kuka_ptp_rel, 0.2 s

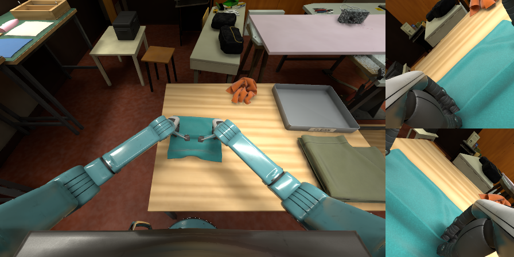R joints 29 12 -42 86 -5 -67 48, 527 -106 740, 2 0 -100, 100 -7 3, 0, tips 16 38 125, 20 54 126, 4 52 124. L joints 38 15 -53 80 5 -62 49, 541 80 740, 2 0 -100, -100 7 -2, 1, tips 15 -38 125, 21 -54 125, 5 -53 124. Torso joints 308. Base. Head 0 55. Camera 139 0 1353, 57 0 -82, 0 -100 0

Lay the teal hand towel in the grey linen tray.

R: PTP_REL {A1 -0.16, A2 0.87, A3 0.43, A4 4.16, A5 0.26, A6 -2.44, A7 -0.71}
L: PTP_REL {A1 -0.05, A2 0.86, A3 0.66, A4 4.17, A5 -0.22, A6 -3.23, A7 0.13}
L: GRIP(0.0)
